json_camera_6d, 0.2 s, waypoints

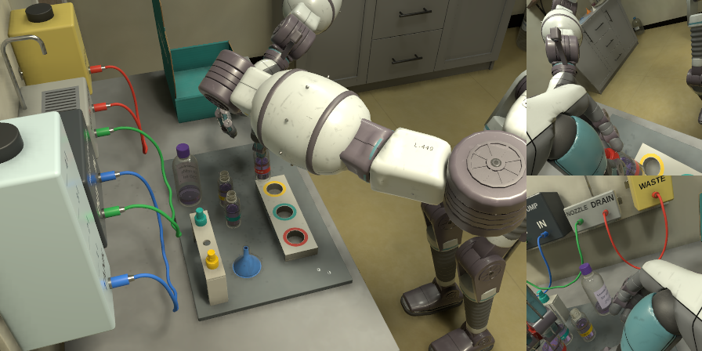R -36 -110 1268, 3 99 -14, -100 3 -2, 48, tips 21 24 153, 30 93 154, 6 92 155. L 2 -64 1162, 1 74 67, -31 64 -70, 13, tips 21 -40 153, 30 -71 153, 6 -76 154. Base. Camera 901, -2 -74 -67
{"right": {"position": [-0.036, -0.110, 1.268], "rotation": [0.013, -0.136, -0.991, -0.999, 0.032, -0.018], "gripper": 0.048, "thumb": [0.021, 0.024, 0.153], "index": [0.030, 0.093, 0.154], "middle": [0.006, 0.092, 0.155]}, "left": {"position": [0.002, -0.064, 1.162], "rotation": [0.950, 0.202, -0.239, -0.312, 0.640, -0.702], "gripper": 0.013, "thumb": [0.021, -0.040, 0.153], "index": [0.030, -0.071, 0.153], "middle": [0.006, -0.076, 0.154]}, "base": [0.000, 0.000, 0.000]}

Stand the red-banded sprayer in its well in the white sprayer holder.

{"right": {"position": [-0.036, -0.111, 1.267], "rotation": [0.020, -0.131, -0.991, -0.999, 0.043, -0.026], "gripper": 0.049, "thumb": [0.021, 0.024, 0.153], "index": [0.029, 0.093, 0.154], "middle": [0.006, 0.092, 0.155]}, "left": {"position": [0.021, -0.035, 1.133], "rotation": [0.991, 0.077, -0.111, -0.134, 0.673, -0.727], "gripper": 0.000, "thumb": [0.020, -0.047, 0.151], "index": [0.030, -0.070, 0.153], "middle": [0.006, -0.070, 0.152]}, "base": [0.000, 0.000, 0.000]}
